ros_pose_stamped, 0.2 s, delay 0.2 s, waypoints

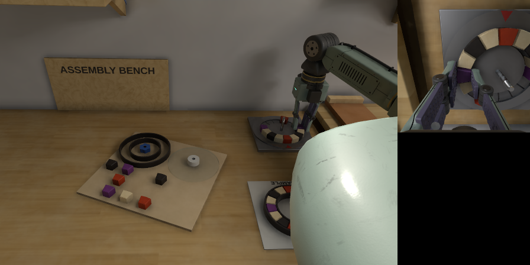R 817 -108 43, 0 0 -100, 1 100 0, 21. Base. Camera 44 261 543, 82 -5 -57, -4 -100 3
pose: {position: {x: 0.8165, y: -0.1083, z: 0.0433}, orientation: {x: -0.004, y: -1.000, z: 0.000, w: 0.001}}
gripper: {position: 0.0212}
base: {forward: 0.0000, left: 0.0000, turn_left: 0.000}

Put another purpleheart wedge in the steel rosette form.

pose: {position: {x: 0.8166, y: -0.1080, z: 0.0404}, orientation: {x: -0.003, y: -1.000, z: 0.000, w: 0.001}}
gripper: {position: 0.0175}
base: {forward: 0.0003, left: -0.0007, turn_left: 0.000}
